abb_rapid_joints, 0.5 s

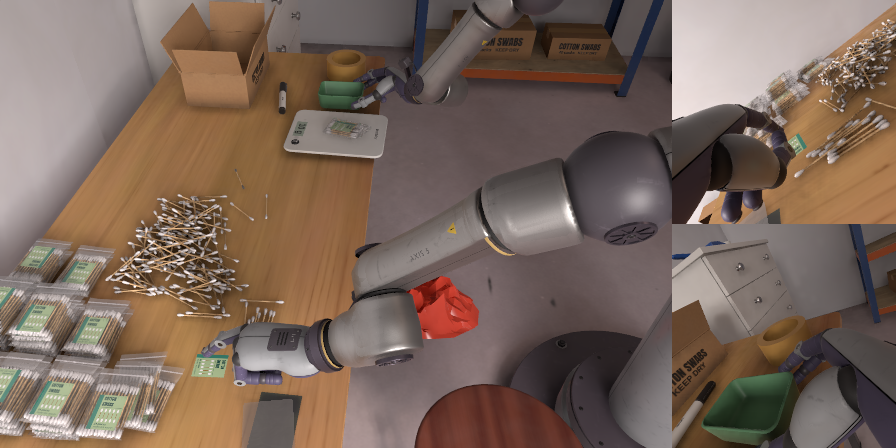R joints 37 96 44 15 -43 47, 622 -614 27, 87 -6 -48, -6 -100 1, 81, tips 17 4 137, 27 102 138, 6 100 138, -11 28 75. L joints 4 102 40 10 -20 -31, 747 166 12, 34 -3 -94, -94 7 -34, 0, tips 36 -86 104, 29 -125 132, 5 -28 83, -11 -24 77. Camera 593 578 695, 6 -73 -68, -100 -6 -1
T_ROB_R: MoveAbsJ [37.5,96.0,44.0,15.2,-43.2,46.8], vmax, fine, tool0;
T_ROB_R: g_MoveTo 80.8;
T_ROB_R: Set_thumb [17.3,3.6,137.2];
T_ROB_R: Set_index [27.1,101.6,138.3];
T_ROB_R: Set_middle [5.5,100.3,138.2];
T_ROB_R: Set_ring [-10.9,27.8,74.8];
T_ROB_L: MoveAbsJ [4.2,101.8,40.4,10.4,-20.2,-30.9], vmax, fine, tool0;
T_ROB_L: g_MoveTo 0.0;
T_ROB_L: Set_thumb [36.5,-85.5,104.1];
T_ROB_L: Set_index [29.4,-124.5,132.5];
T_ROB_L: Set_middle [5.5,-27.6,83.4];
T_ROB_L: Set_ring [-10.6,-24.3,76.8];

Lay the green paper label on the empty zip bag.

T_ROB_R: g_MoveTo 89.0;
T_ROB_R: Set_thumb [16.3,-1.2,137.2];
T_ROB_R: Set_index [27.1,103.6,138.3];
T_ROB_R: Set_middle [5.5,104.3,138.2];
T_ROB_R: Set_ring [-10.9,30.5,87.0];
T_ROB_L: MoveAbsJ [4.2,101.8,40.5,10.4,-20.3,-30.9], vmax, fine, tool0;
T_ROB_L: Set_thumb [36.4,-85.5,104.1];
T_ROB_L: Set_index [29.8,-124.3,132.6];
T_ROB_L: Set_middle [5.5,-27.6,83.3];
T_ROB_L: Set_ring [-10.5,-24.3,76.7];
